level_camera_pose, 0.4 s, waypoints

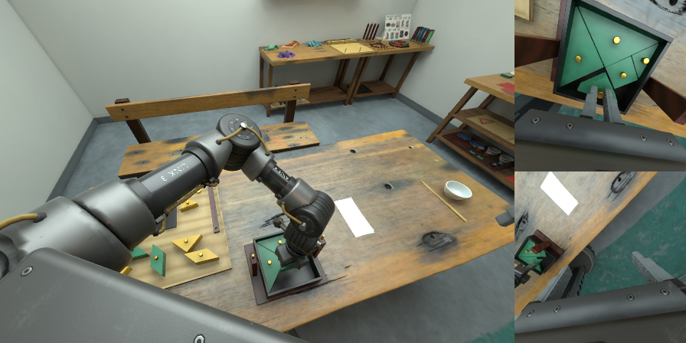R 548 340 162, 0 100 0, 96 0 -28, 110. L 111 654 197, 0 100 0, 93 0 38, 13. Base. Head 16 48. Camera 1549, 0 74 67, 100 0 0
R637585291500600500596500472110 L528664299500600500593500538013 B500500500 E500500

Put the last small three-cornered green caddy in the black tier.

L528667299500600500593500538000
